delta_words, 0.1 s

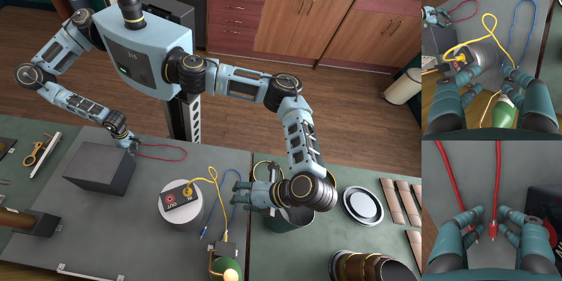R -360 831 453, -1 100 -5, -21 -5 -98, 22, tips 18 -19 131, 19 19 131, -19 19 131, -19 -20 131. L 114 558 151, -48 86 16, 85 50 -18, 34, tips 18 25 131, 19 -25 131, -19 -25 131, -19 25 131. Base. Camera 846, 4 85 53, 100 -4 0

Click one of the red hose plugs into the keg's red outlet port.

R down 2 away 1 tipaway 0 close 9t500505500i500495500m500495500r500505500 L right 0 open 1i500499500m500500500r500501500 B500500500
